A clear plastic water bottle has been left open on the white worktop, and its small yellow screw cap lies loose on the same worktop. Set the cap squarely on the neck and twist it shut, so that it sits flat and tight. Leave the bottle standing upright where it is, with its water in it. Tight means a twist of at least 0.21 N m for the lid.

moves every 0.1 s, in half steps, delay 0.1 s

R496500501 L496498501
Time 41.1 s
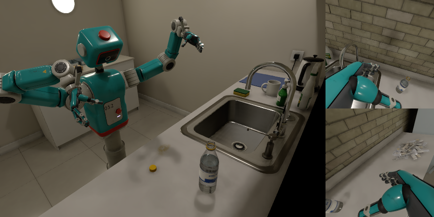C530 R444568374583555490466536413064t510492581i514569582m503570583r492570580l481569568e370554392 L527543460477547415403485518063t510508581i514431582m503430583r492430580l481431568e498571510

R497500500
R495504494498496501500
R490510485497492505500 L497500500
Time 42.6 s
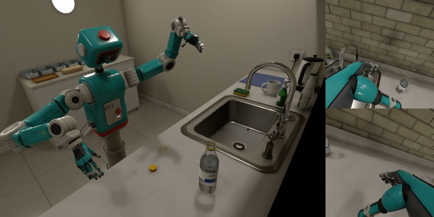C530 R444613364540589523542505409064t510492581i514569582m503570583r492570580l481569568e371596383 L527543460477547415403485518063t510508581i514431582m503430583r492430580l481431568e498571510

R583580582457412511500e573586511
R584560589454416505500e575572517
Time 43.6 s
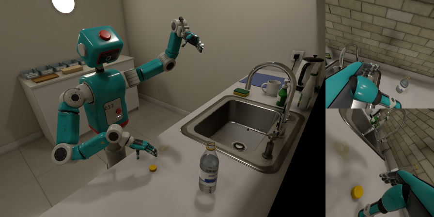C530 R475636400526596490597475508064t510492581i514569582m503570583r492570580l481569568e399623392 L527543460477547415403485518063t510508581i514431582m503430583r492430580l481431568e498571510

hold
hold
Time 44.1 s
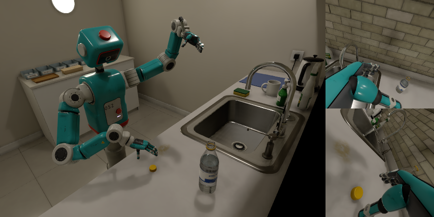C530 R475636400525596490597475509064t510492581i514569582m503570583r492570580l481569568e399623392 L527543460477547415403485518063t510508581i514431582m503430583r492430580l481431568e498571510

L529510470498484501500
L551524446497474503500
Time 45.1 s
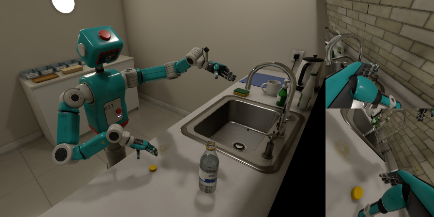C530 R475636400525596490597476509064t510492581i514569582m503570583r492570580l481569568e399623392 L557571423522536409404491474063t510508581i514431582m503430583r492430580l481431568e506581491

L492600423487496485500e502548453
L476602429488502486500
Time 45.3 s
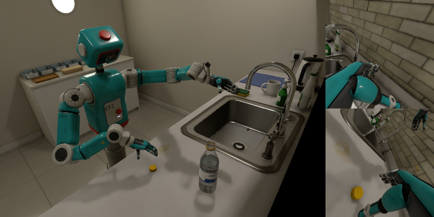C530 R475636400525596490597476509064t510492581i514569582m503570583r492570580l481569568e399623392 L557579417525532409404495472063t510508581i514431582m503430583r492430580l481431568e506583489

L462604435487506488500
L449602441487510490500
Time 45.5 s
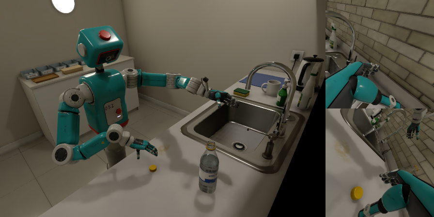C530 R475636400525596490597475509064t510492581i514569582m503570583r492570580l481569568e399623392 L554593407524526406403499474063t510508581i514431582m503430583r492430580l481431568e505593483

L439600447488514492500
L430598455488518495500e460592469
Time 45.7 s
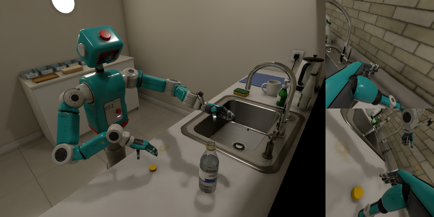C530 R475636400525596490597475509064t510492581i514569582m503570583r492570580l481569568e399623392 L548604401520521404402500479063t510508581i514431582m503430583r492430580l481431568e503601480

L422594461490520498500e444602472
L427582473492516499500e437590475
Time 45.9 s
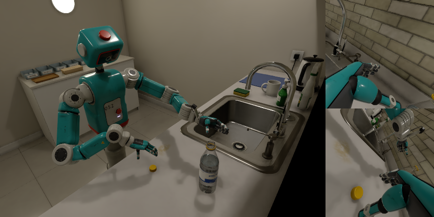C530 R475636400525596490597475509064t510492581i514569582m503570583r492570580l481569568e399623392 L540614396513517402401501487063t510508581i514431582m503430583r492430580l481431568e497612477

L440564483494514500500e445564482
L458540491497510500500
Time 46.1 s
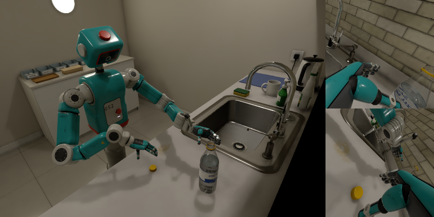C530 R475636400525596490597475509064t510492581i514569582m503570583r492570580l481569568e399623392 L535619394510515402400500490063t510508581i514431582m503430583r492430580l481431568e494616476

hold
L496502501
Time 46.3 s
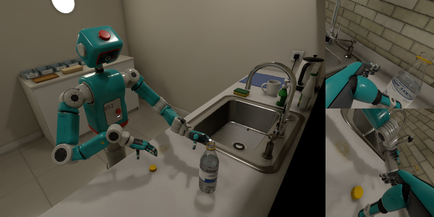C530 R475636400525596490597475509064t510492581i514569582m503570583r492570580l481569568e399623392 L531623393506514401400501494063t510508581i514431582m503430583r492430580l481431568e489621475

hold
hold
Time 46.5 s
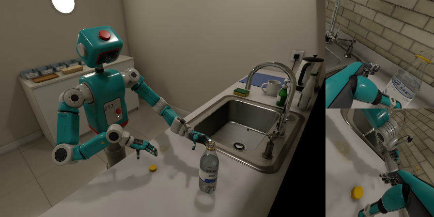C530 R475636400525596490597475509064t510492581i514569582m503570583r492570580l481569568e399623392 L531623393506514401400501494063t510508581i514431582m503430583r492430580l481431568e489621475

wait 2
L495496504
hold
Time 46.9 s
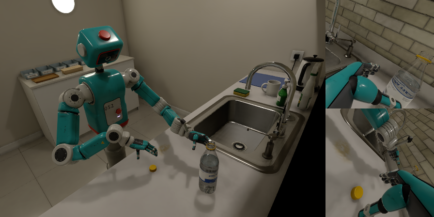C530 R475636400525596490597475509064t510492581i514569582m503570583r492570580l481569568e399623392 L531623393506514401400501494063t510508581i514431582m503430583r492430580l481431568e489621475

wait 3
Rr500495501l500499501
Ri501500500m501500500r500475497l501487504
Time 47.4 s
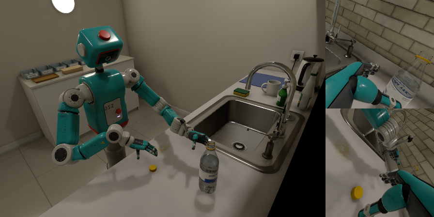C530 R475636400525596490597475509064t510492581i514569582m503570583r492570580l481569568e399623392 L531623393506514401400501494063t510508581i514431582m503430583r492430580l481431568e489621475

Ri502500500r501459480l504466499
Rm501500500r502464467l505459481
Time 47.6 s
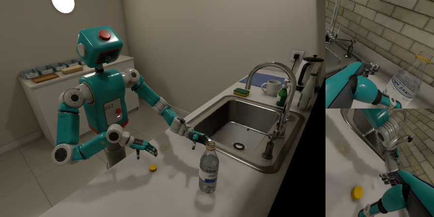C530 R475636400525596490597475509064t510492581i514569582m503570583r492562581l482565569e399623392 L531623393506514401400501494063t510508581i514431582m503430583r492430580l481431568e489621475

Rm501500500r501482469l503472469
Rr501496483l501490475
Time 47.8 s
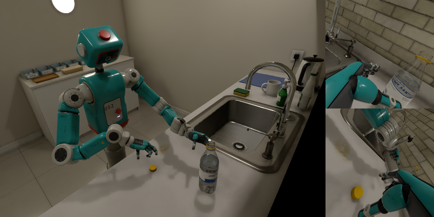C530 R475636400525596490597475509064t510492581i516569582m504570583r493527556l485529560e399623392 L531623393506514401400501494063t510508581i514431582m503430583r492430580l481431568e489621475

Rl500500487
Rr500500497l501500496
